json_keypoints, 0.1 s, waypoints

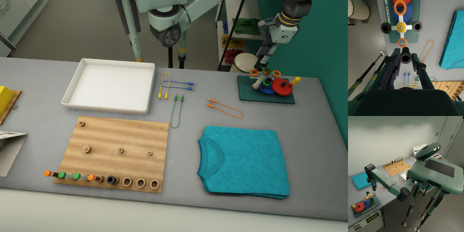R 516 332 242, 0 -1 -100, 90 -43 0, 28. Base. Camera 875 -183 720, -42 14 -90, 33 95 0
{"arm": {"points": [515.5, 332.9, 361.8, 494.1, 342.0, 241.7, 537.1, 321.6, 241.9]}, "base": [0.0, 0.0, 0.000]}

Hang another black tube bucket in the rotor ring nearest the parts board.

{"arm": {"points": [510.5, 346.6, 334.7, 501.2, 350.8, 214.8, 519.4, 342.4, 214.7]}, "base": [-0.2, -0.3, 0.000]}
